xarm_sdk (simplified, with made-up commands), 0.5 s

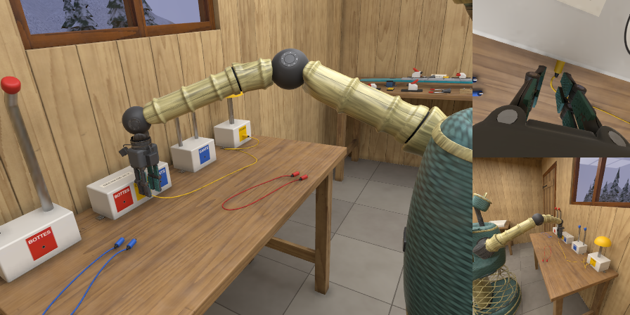R 954 -15 72, 2 1 -100, -13 -99 -1, 30. Base. Camera 228 679 548, 45 -81 -38, -89 -46 -8
arm.set_servo_cartesian([954.0, -15.3, 72.2, -179.4, -1.1, -7.4])
arm.set_gripper_position(230)
base.move(0.0, 0.0, 0.0)

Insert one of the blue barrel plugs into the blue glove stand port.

arm.set_servo_cartesian([897.9, 64.4, 88.2, -179.8, -0.5, -29.8])
